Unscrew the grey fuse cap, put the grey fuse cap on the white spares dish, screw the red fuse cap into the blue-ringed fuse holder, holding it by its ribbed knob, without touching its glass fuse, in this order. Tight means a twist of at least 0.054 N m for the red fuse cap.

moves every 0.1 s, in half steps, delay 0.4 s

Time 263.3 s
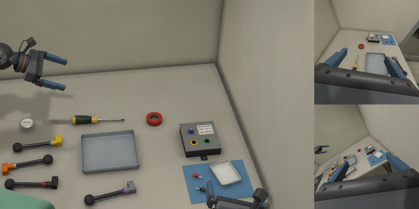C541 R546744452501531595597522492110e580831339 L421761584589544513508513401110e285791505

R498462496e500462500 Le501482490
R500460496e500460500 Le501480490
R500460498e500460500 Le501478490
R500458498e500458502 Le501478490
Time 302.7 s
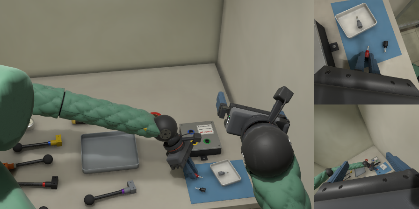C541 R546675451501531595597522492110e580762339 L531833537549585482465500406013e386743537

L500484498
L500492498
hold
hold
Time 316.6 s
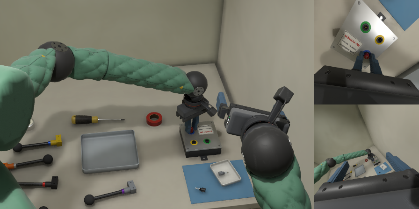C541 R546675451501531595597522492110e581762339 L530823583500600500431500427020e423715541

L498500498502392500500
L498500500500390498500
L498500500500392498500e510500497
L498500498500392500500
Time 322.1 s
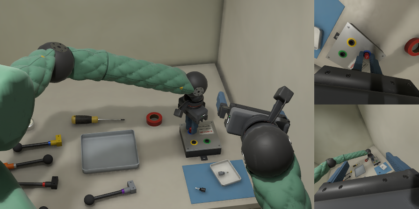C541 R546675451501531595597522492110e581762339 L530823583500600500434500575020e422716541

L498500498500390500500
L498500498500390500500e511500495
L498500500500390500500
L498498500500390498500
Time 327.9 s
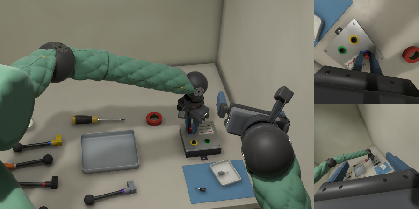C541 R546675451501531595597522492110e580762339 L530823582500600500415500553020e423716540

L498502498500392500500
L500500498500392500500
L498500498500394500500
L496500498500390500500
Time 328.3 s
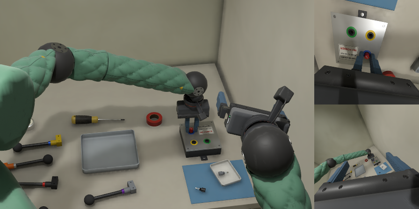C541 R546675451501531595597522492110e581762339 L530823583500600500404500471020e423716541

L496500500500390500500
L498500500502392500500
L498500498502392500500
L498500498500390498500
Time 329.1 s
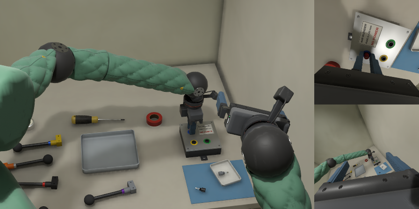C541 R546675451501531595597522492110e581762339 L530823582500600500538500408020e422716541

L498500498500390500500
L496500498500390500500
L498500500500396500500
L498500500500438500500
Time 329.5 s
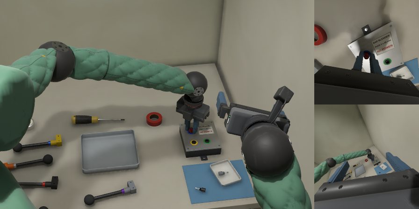C541 R546675451501531595597522492110e581762339 L530823583500600500594500466020e423715541

L498500498500482500500
hold
L498500500500500500488
hold
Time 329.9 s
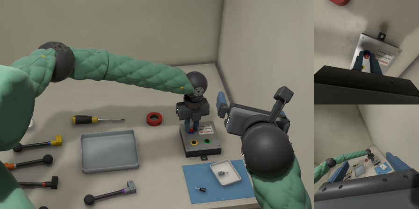C541 R546675451501531595597522492110e581762339 L530823583500600500591500542020e423716541

hold
hold
hold
hold
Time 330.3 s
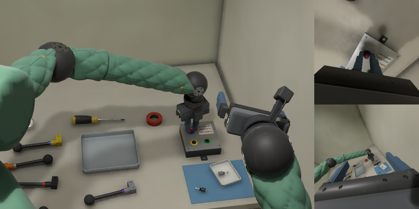C541 R546675451501531595597522492110e581762339 L530823583500600500589500545017e423716541

L498500498500544500504
L498500498500588500500
L498500498500604500500
L498500498500604500500
L498500498500604500500e513500495
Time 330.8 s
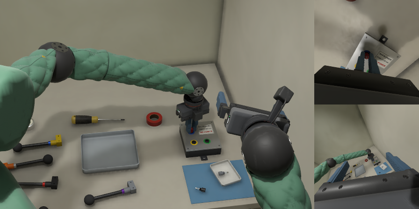C541 R546675451501531595597522492110e581762339 L530823583500600500595500533013e423716541

L498500498500604500500
L498500498500604500500
L498500498500604500500
L498500498500602500500
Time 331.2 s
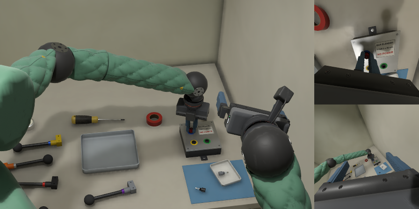C541 R546675452501531595597522492110e581762339 L530823583500600500589500455013e423715541

L498500498500604500500
L498500498500604500500
L498500498500602500500
L498502498500602500500
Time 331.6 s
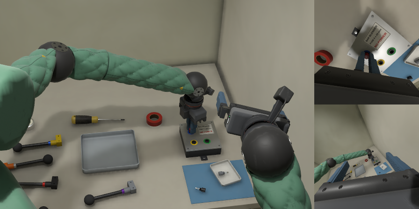C541 R546675452501531595597522492110e580762339 L530823583500600500531500405013e423716541

L498502498500606500500
L498502498500604500500
L498502498500604500500
L498502498500606500500e516500498
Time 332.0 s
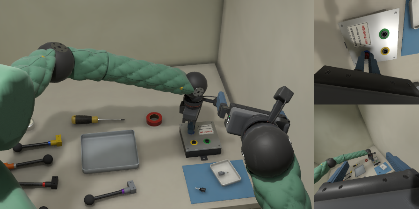C541 R546675451501531595597522492110e580761339 L530823583500600500453500411013e422716541

L498502498500600500500
L498502498500590500500
L498502500500578500500
L498502498500566500500
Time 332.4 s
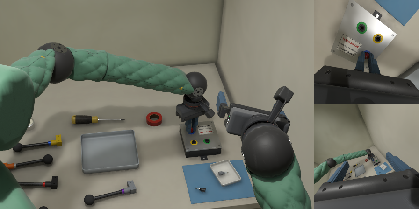C541 R546675451501531595597522492110e581762339 L530823583500600500404500472013e423716541

L498502498500556500500
L498500498500548500500
L500500500500540500500
L500500500500536500500
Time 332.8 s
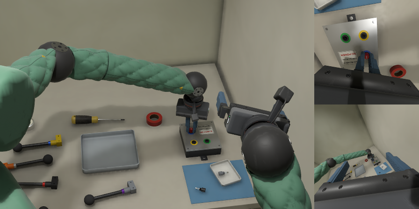C541 R546675451501531595597522492110e581762339 L530823583500600500404500527013e423716541

L500500500500532500500
L500500500500522500500
hold
hold
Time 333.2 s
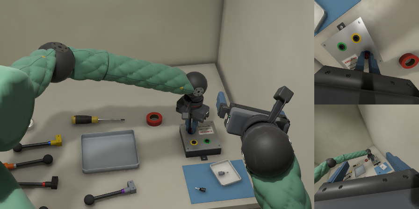C541 R546675451501531595597522492110e581762339 L530823583500600500421500561013e423716541

L498500498502500498513
hold
L498500500500498500500
hold
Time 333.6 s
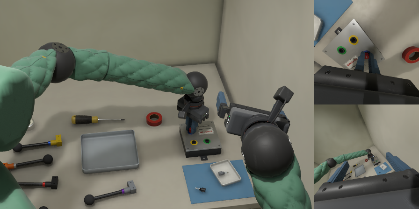C541 R546675451501531595597522492110e581762339 L530823583499600500427500568013e423716540

L498500500
hold
hold
L498494498500500498506
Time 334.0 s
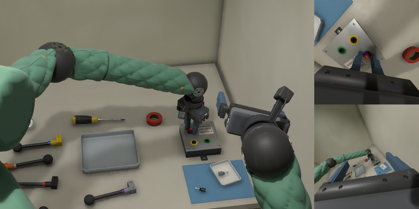C541 R546675451501531595597522492110e581762339 L530824583500600500427500568026e423716541

L498486498500500498515
L493472493502500498500
L486460483505500494517
L471450471511500489500
L460444460515500485509
L451438449520500482500
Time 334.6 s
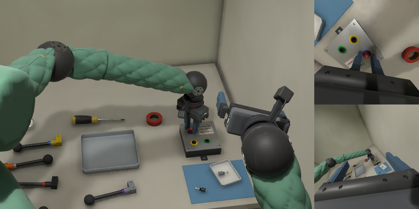C541 R546675452501531595597522492110e581762339 L530821582500600500427500568041e420714542

L445438440522500480500
L447444443520500480500
L456452452516500483500
L469466465511500489500
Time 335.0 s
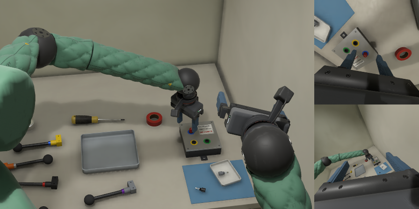C541 R546675451501531595597522492110e581762339 L523810575509599511427500568060e401703549

R498502498 L482482478507500493500e478488502
L491494489
hold
L498500498
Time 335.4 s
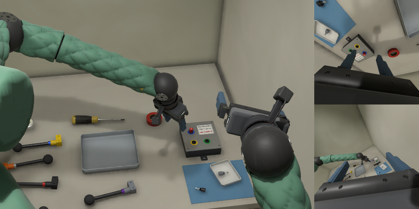C541 R546675451501531595597522492110e581762339 L513798564523594525427500568060e384697551

hold
hold
R498500498
hold
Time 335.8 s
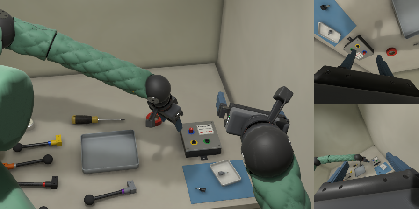C541 R546675452501531595597522492110e580762339 L511796562525593527427500568060e382695552

L502500496
hold
hold
hold
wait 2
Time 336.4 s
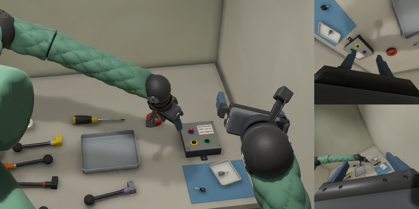C541 R546675452501531595597522492110e581762339 L512796562525593527427500568060e382695552

hold
hold
hold
hold
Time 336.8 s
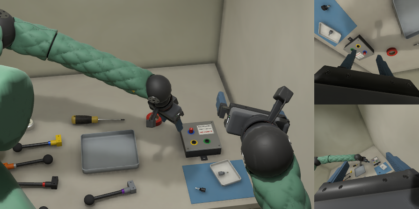C541 R546675452501531595597522492110e581762339 L512796562525593527427500568060e382695552

hold
hold
hold
hold
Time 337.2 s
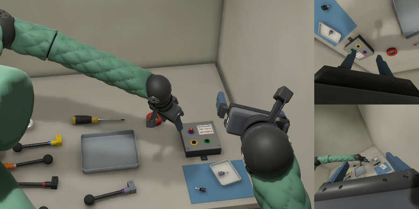C541 R546675451501531595597522492110e581762339 L512796562525593527427500568060e382695552

done
